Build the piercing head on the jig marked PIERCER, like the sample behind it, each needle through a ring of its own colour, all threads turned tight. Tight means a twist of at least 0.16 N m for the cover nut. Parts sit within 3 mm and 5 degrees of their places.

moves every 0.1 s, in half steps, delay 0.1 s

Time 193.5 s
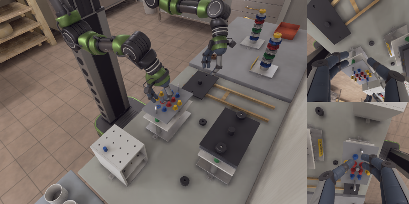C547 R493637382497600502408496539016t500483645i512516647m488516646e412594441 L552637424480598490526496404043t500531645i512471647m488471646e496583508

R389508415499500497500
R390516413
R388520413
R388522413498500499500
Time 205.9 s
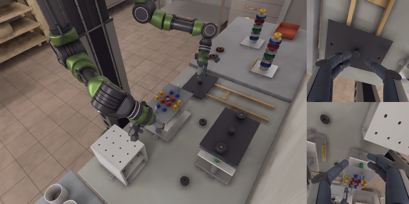C547 R485647353510597524403505523044t500469646i512530647m488530646e411598415 L552678462500600500458500409031t500525645i512477646m488477647e480598503

hold
L496508509 B500500500
L495518509
L495524509
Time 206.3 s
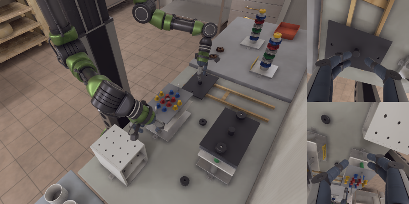C547 R485646354510597523403505523044t500469646i512530647m488530646e412598414 L552677463500600499458500409031t500525645i512477646m488477647e480598502

L495524509
hold
L493508508
L495502507
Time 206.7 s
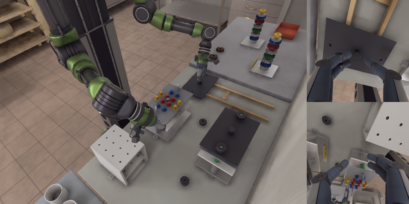C547 R486647352510597524403505523044t500469646i512530647m488530646e412598413 L552681464500600500458500409031t500525645i512477646m488477647e480598502

hold
hold
hold
hold
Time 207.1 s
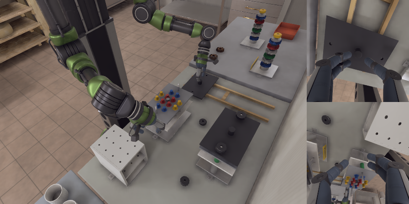C547 R485646353510597524403505523044t500469646i512530647m488530646e412598413 L551682465500600500458500409031t500525645i512477646m488477647e480598502

hold
hold
L498498499
hold
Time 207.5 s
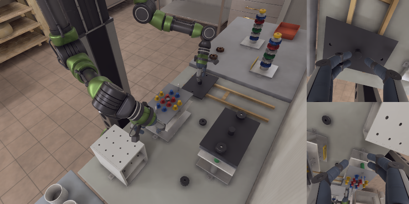C547 R486646353510597524403505523044t500469646i512530647m488530646e412598413 L552682464500600500458500409031t500525645i512477646m488477647e480598502

hold
hold
hold
hold
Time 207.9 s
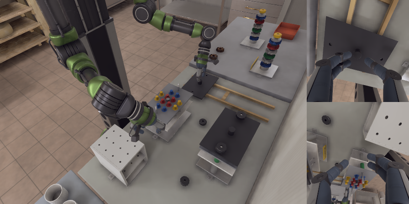C547 R486646353510597524403505523044t500469646i512530647m488530646e412598413 L552682464500600500458500409031t500525645i512477646m488477647e480598502

L500520500
L501540498
L501550496
L501544498
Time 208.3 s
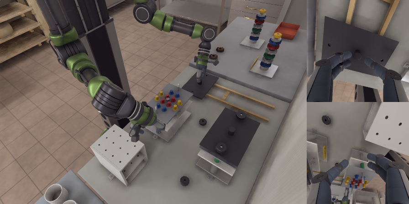C547 R485646353510597524403505523044t500469646i512530647m488530646e412598413 L552685464500600500458500409031t500525645i512477646m488477647e482598501

L500528500
hold
L497506501
hold
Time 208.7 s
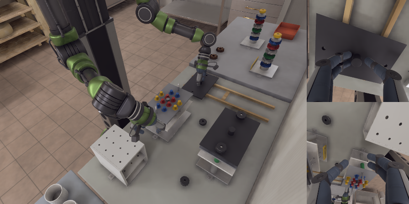C547 R486646353510597524403505523044t500469646i512530647m488530646e412598413 L552690464500600500458500409031t500525645i512477646m488477647e484598501

hold
hold
L500496500t500497500i500503500m500503499
Li500502500m500504499
Lt500492498i500506499m500507498
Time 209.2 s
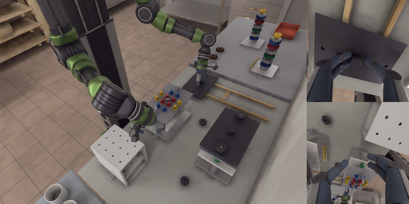C547 R486646353510597524403505523044t500469646i512530647m488530646e412598413 L552690464500600500458500409029t500524645i512478646m488478647e484598501

L497496501t500487496i500510497m500511497
Lt500497501i500504501m500504501
Lt500504502i500502501m500497501
Lt500499500m500501500
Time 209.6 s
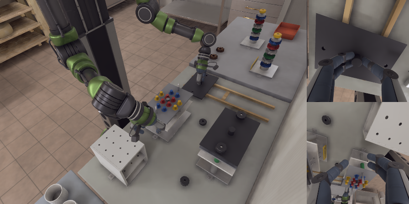C547 R486646353510597524403505523044t500469646i512530647m488530646e412598413 L552689464500600500458500409017t500518645i512483646m488483646e484598501

Lt500492497i500505498m500506498
Lt500487494i500508496m500510496
Lt500492497i500505497m500506498
Lt500492498i500507498m500508498
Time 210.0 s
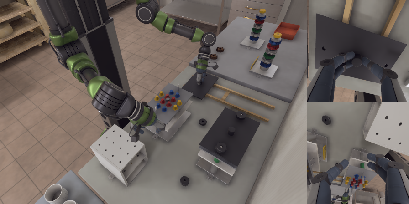C547 R486646353510597524403505523044t500469646i512530647m488530646e412598413 L552690464500600500458500409015t500516644i512484645m488484646e484598501

L499494502t500492498
L499472502
L498446499t500491496i500508497m500509497
L497408497
L493378491t500490496
